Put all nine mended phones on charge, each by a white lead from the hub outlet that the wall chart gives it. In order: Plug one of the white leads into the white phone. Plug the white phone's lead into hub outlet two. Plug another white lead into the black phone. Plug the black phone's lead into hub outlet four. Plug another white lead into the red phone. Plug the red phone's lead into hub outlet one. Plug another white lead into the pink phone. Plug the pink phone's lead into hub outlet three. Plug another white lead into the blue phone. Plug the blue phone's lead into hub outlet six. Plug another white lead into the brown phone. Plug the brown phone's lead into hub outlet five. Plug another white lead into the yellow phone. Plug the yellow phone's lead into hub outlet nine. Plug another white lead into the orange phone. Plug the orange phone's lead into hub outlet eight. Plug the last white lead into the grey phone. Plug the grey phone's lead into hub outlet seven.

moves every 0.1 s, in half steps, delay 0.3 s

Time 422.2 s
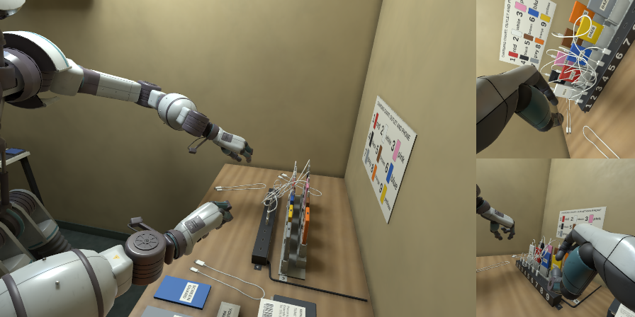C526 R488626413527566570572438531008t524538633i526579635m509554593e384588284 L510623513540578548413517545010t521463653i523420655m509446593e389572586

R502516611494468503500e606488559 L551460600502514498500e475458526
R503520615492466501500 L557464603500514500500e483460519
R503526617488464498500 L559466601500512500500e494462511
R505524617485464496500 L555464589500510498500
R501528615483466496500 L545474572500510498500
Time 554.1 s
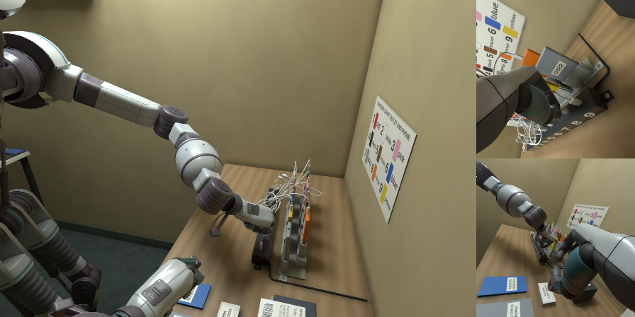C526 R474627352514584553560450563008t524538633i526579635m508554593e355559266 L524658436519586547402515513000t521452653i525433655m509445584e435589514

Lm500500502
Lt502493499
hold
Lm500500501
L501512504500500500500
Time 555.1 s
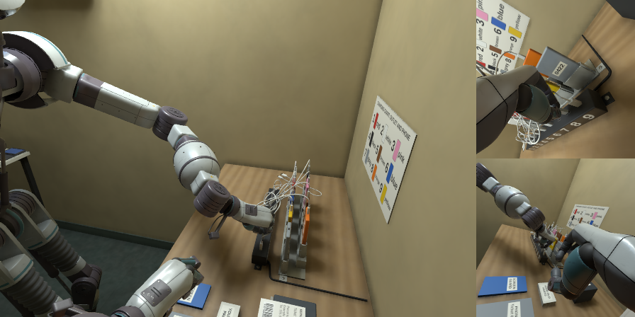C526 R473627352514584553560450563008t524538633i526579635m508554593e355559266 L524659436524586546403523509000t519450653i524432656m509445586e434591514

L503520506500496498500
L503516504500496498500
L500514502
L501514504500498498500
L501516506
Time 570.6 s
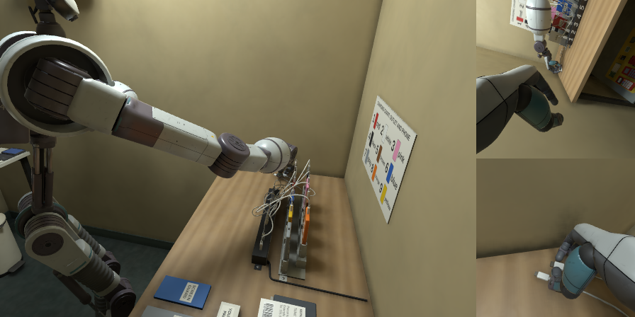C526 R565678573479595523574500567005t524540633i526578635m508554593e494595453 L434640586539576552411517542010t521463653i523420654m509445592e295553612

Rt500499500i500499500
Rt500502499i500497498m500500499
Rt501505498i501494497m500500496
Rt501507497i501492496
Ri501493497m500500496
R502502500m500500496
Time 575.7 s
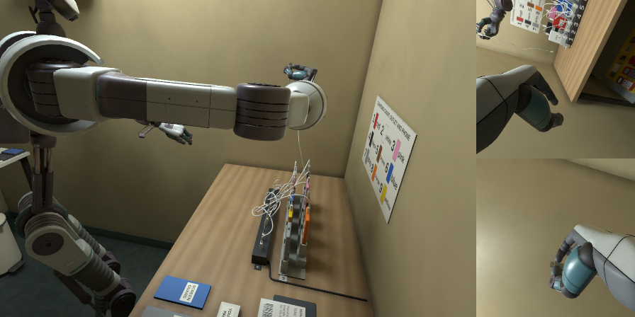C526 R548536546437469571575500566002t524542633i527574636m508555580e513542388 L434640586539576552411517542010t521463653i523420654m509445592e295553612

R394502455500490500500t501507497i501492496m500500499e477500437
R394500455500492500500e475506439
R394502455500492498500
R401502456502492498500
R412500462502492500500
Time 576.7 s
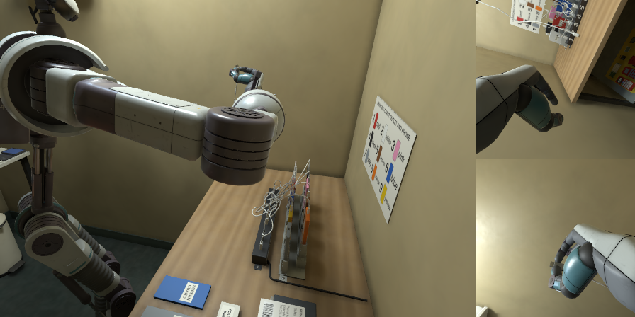C526 R496536523429469564567500574002t525543633i527574636m509555579e500545357 L434640586539576552411517542010t521463653i523420654m509445592e295553612

Rm500500501
hold
Ri500496498m500500502
hold
hold
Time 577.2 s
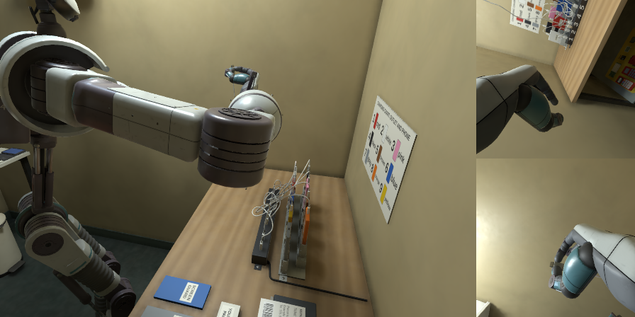C526 R494536522429469563566500575002t524543633i527574636m509555579e500545357 L434640586539576552411517542010t521463653i523420654m509445592e295553612

hold
hold
hold
hold
hold
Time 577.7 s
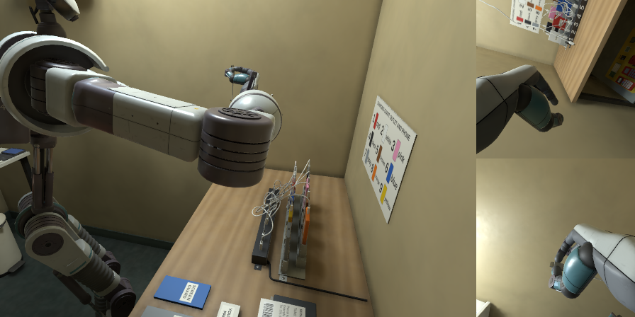C526 R494536522429469563566500575002t524542633i527574636m508555581e500545357 L434640586539576552411517542010t521463653i523420654m509445592e295553612

hold
hold
hold
hold
hold
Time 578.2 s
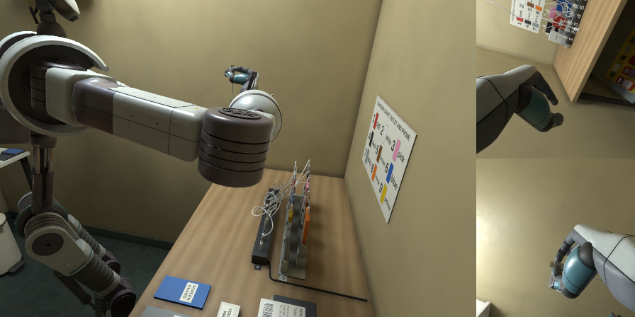C526 R494536522429469563566500575002t524542633i527574636m508555581e500545357 L434640586539576552411517542010t521463653i523420654m509445592e295553612

hold
hold
hold
hold
B499500497
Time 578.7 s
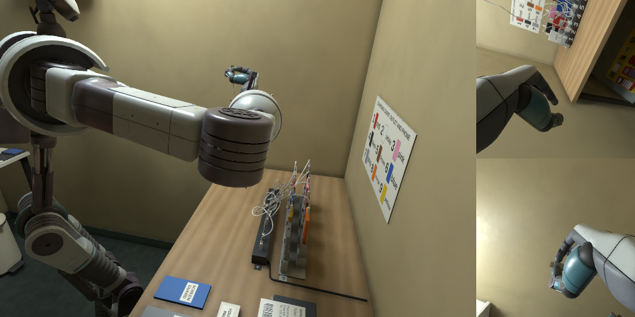C526 R494536522429469563566500575002t524542633i527574636m508555581e500545357 L434640586539576552411517542010t521463653i523420654m509445592e295553612

B495499488
B490498474
B485498461
B481498449
B477497440
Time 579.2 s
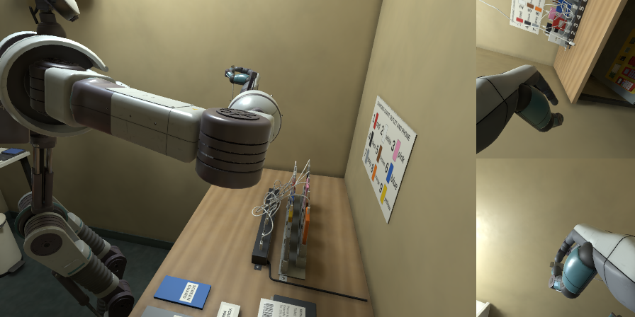C526 R495536518430469565568500573002t524542633i527574636m508555581e495545350 L437640584540576551412517544010t521463653i523420654m509445592e300553612

B474497433
B473497429
B472497426
B472496426
B473497430
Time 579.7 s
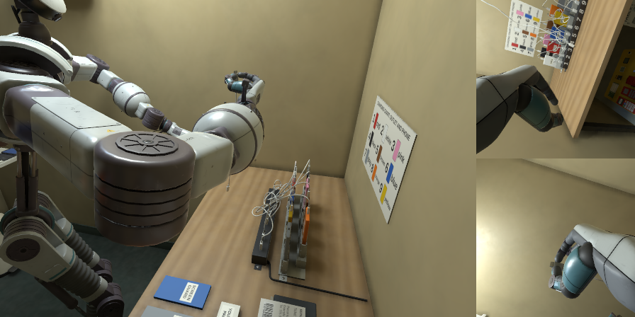C526 R497536478446469578582500557002t524542633i527574636m508555581e458545312 L455640555550576541424517562010t521463653i523420654m509445592e329553613

B476497436
B479497443
B482498453
B487498465
B492499478
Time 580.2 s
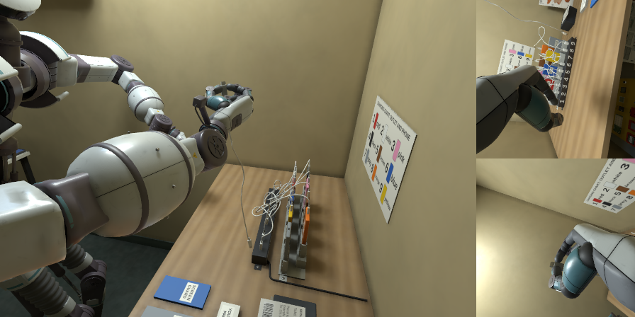C526 R488536429469469590594500533002t524542633i527574636m508555581e408545281 L467640515559576526443517580010t521463653i523420654m509445592e361553605

hold
hold
hold
Rm500500499
hold
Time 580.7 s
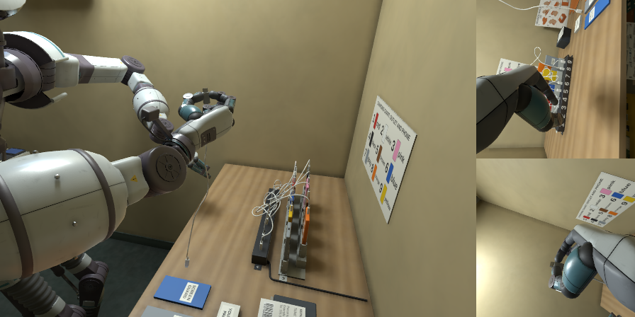C526 R481536414477469592597500524002t524542633i527574636m508555581e393545275 L469640501562576521450517585010t521463653i523420654m509445592e369553601

hold
hold
hold
hold
hold
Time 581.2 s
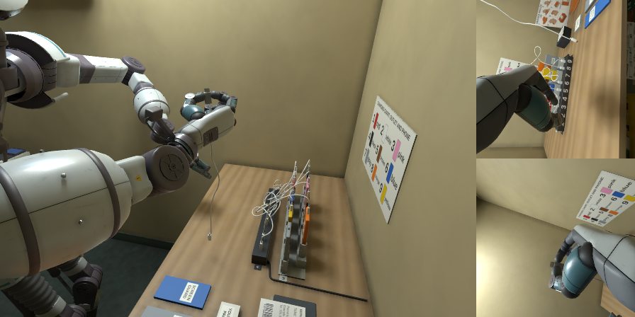C526 R482536414477469592597500524002t524542633i527574636m509555580e393545275 L469640502562576521450517585010t521463653i523420654m509445592e369553601

hold
hold
hold
hold
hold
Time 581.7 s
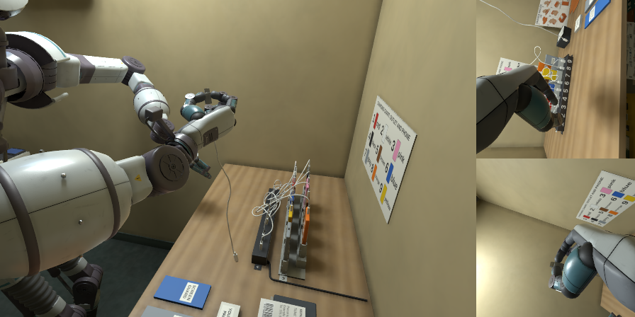C526 R482536415477469592597500524002t524542633i527574636m509555580e393545275 L469640502562576521450517585010t521463653i523420654m509445592e369553601

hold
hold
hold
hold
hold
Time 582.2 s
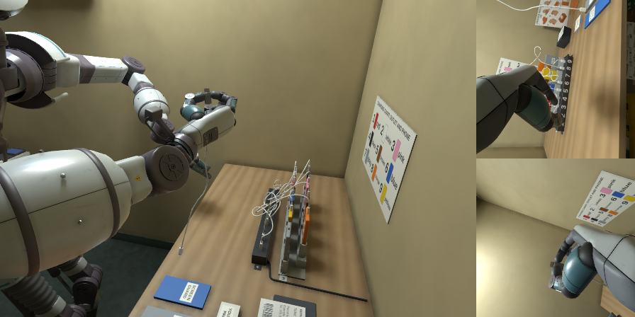C526 R482536415477469592597500524002t524542633i527574636m509555580e393545275 L469640502562576521450517585010t521463653i523420654m509445592e369553601

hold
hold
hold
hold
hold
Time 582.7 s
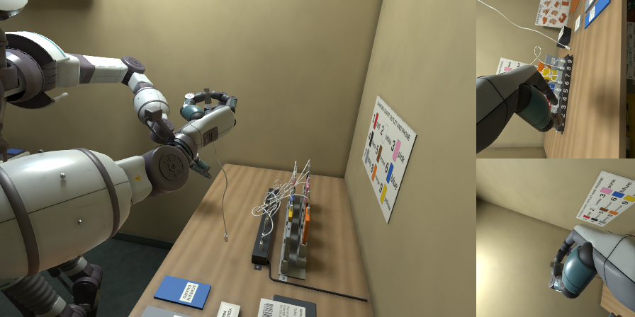C526 R482536415477469592597500524002t524542633i527574636m509555580e393545275 L469640502562576521450517585010t521463653i523420654m509445592e369553601

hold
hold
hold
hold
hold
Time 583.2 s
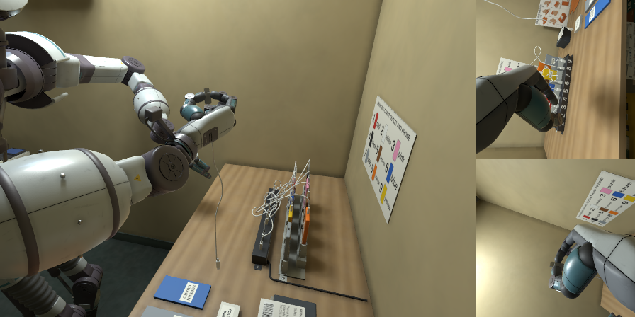C526 R482536415477469592597500524002t524542633i527574636m509555580e393545275 L469640502562576521450517585010t521463653i523420654m509445592e369553601

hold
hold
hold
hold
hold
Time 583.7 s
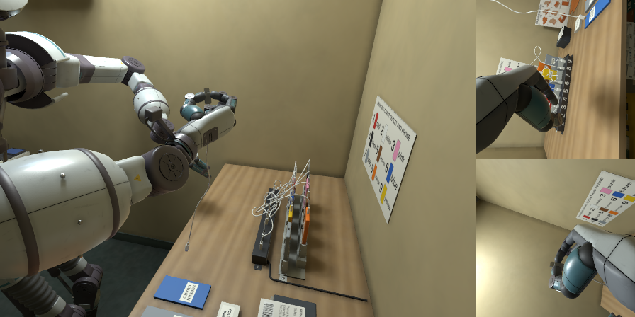C526 R482536415477469592597500524002t524542633i527574636m509555580e393545275 L469640502562576521450517585010t521463653i523420654m509445592e369553601

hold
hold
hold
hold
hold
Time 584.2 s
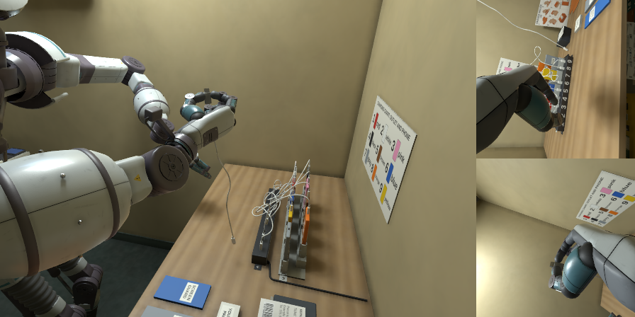C526 R482536415477469592597500524002t524542633i527574636m509555580e393545275 L469640502562576521450517585010t521463653i523420654m509445592e369553601

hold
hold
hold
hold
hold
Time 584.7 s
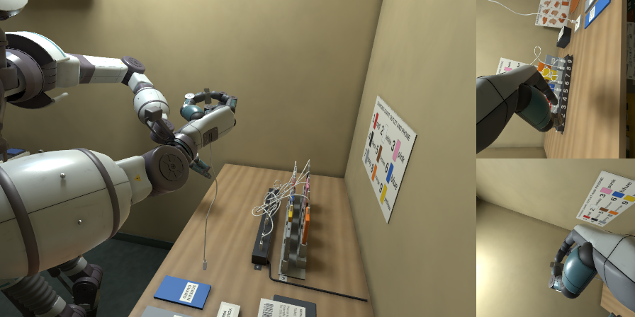C526 R482536415477469592597500524002t524542633i527574636m509555580e393545275 L469640502562576521450517585010t521463653i523420654m509445592e369553601

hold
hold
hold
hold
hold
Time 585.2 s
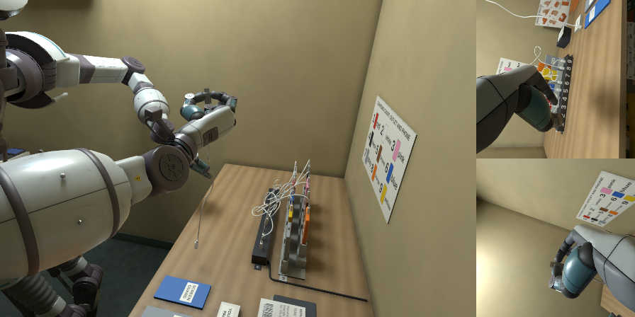C526 R482536415477469592597500524002t524542633i527574636m509555580e393545275 L469640502562576521450517585010t521463653i523420654m509445592e369553601

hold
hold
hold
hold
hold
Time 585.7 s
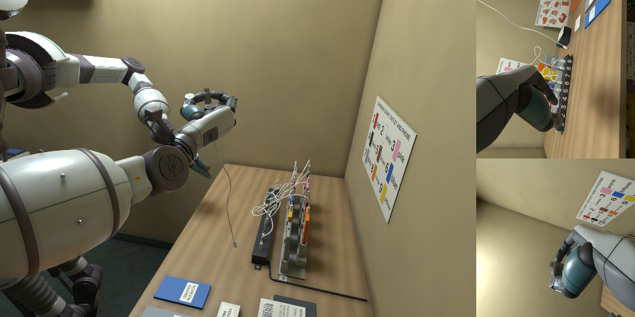C526 R482536415477469592597500524002t524542633i527574636m509555580e393545275 L469640502562576521450517585010t521463653i523420654m509445592e369553601

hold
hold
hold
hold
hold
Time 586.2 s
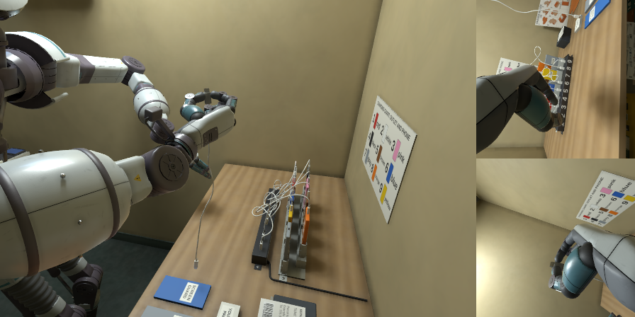C526 R482536415477469592597500524002t524542633i527574636m509555580e393545275 L469640502562576521450517585010t521463653i523420654m509445592e369553601

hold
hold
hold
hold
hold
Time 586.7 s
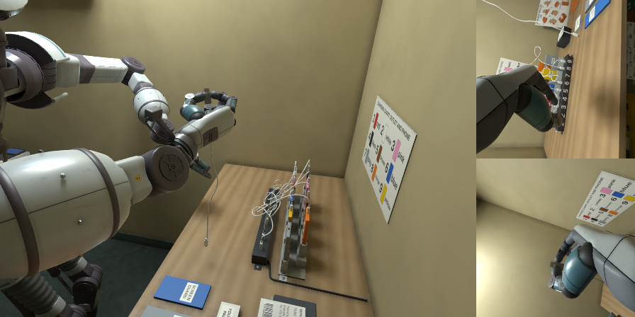C526 R482536415477469592597500524002t524542633i527574636m509555580e393545275 L469640502562576521450517585010t521463653i523420654m509445592e369553601

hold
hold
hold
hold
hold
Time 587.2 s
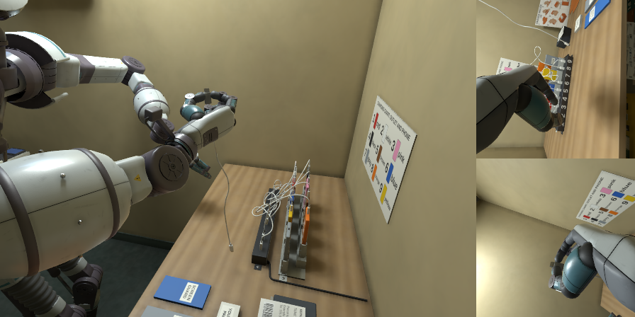C526 R482536415477469592597500524002t524542633i527574636m509555580e393545275 L469640502562576521450517585010t521463653i523420654m509445592e369553601

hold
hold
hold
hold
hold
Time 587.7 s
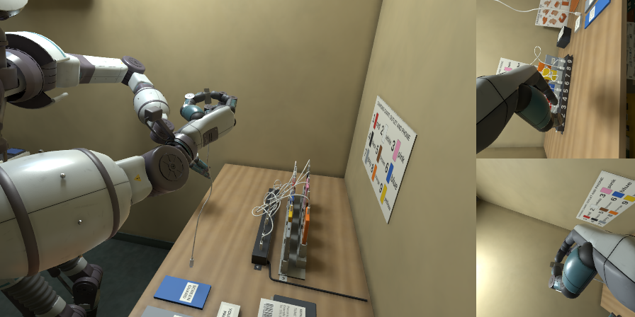C526 R482536415477469592597500524002t524542633i527574636m509555580e393545275 L469640502562576521450517585010t521463653i523420654m509445592e369553601

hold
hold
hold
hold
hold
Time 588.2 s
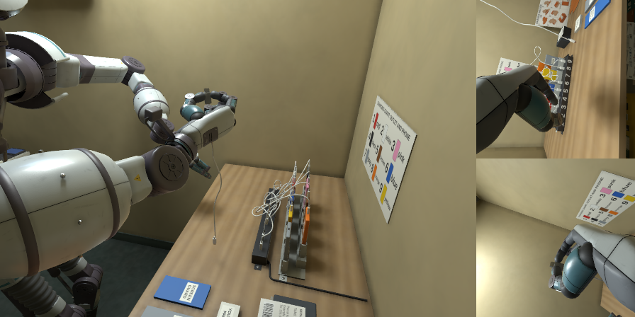C526 R482536415477469592597500524002t524542633i527574636m509555580e393545275 L469640502562576521450517585010t521463653i523420654m509445592e369553601

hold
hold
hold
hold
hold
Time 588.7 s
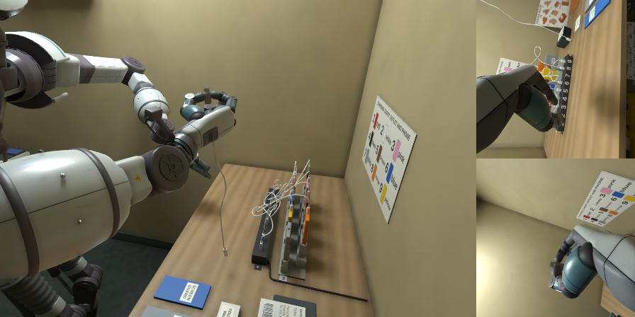C526 R482536415477469592597500524002t524542633i527574636m509555580e393545275 L469640502562576521450517585010t521463653i523420654m509445592e369553601

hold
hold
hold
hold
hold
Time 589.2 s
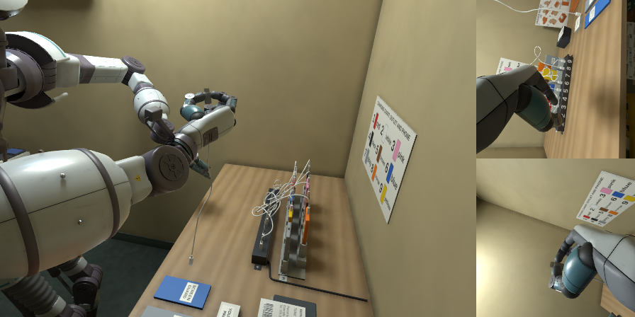C526 R482536415477469592597500524002t524542633i527574636m509555580e393545275 L469640502562576521450517585010t521463653i523420654m509445592e369553601

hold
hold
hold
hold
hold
